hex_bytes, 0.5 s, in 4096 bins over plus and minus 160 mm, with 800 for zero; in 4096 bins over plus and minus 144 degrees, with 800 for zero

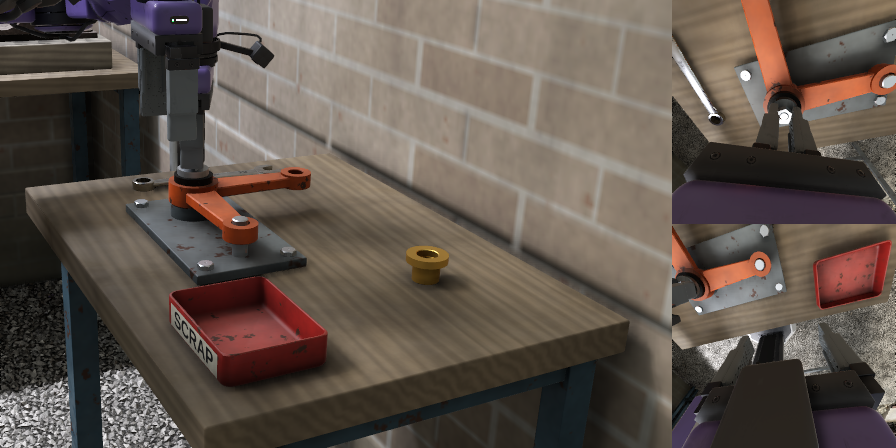R -166 255 969, 0 100 0, 43 0 -90, 94. L -168 358 1168, 0 100 0, 7 0 -100, 18. Base. Camera 450, 2 35 93, 100 -5 0

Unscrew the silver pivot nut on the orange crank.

8008008008008008000007FE7F77FE8007FF46BFFB800800800
